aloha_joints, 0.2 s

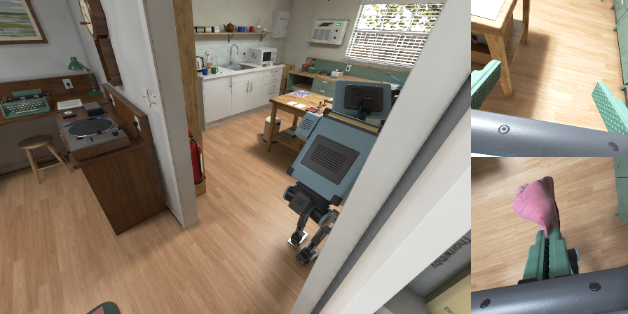R joints 150 4 -89 64 -75 106 -119, 564 -14 1031, 7 -11 -99, 0 -99 11, 3. L joints 89 18 -20 112 12 -105 27, 654 235 988, 83 8 -56, 9 -100 0, 108. Torso joints 282. Base. Camera -1077 -385 1604, 52 64 -57, 79 -61 3
[1.547, 0.308, -0.355, 1.952, 0.210, -1.830, 0.477, 0.98, 2.612, 0.062, -1.553, 1.109, -1.315, 1.857, -2.078, 0.03, 0.282, 0.000, 0.000, 0.000]

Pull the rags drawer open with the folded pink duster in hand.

[1.545, 0.311, -0.353, 1.955, 0.212, -1.830, 0.476, 0.98, 2.613, 0.059, -1.553, 1.108, -1.314, 1.858, -2.078, 0.00, 0.282, 0.029, -0.030, 0.026]
